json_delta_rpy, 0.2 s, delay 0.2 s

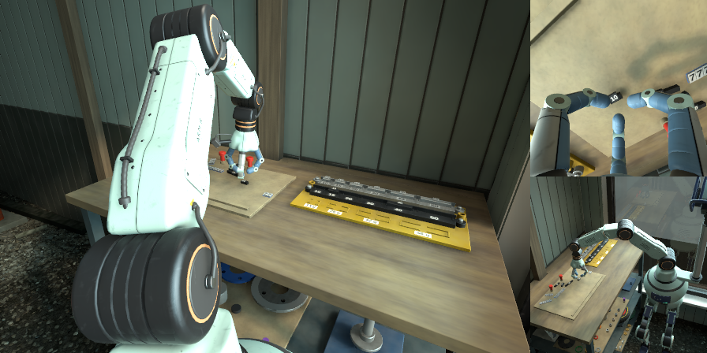R 207 -565 42, 10 -1 -100, 42 -91 5, 27, tips 0 -22 133, 19 11 133, -18 11 132. Base. Camera -266 171 414, 43 -81 -40, -88 -47 0

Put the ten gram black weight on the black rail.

{"arm": {"position": {"x": 1.7, "y": -0.4, "z": -0.5}, "rotation": {"roll": -0.6, "pitch": -3.9, "yaw": 0.0}}}
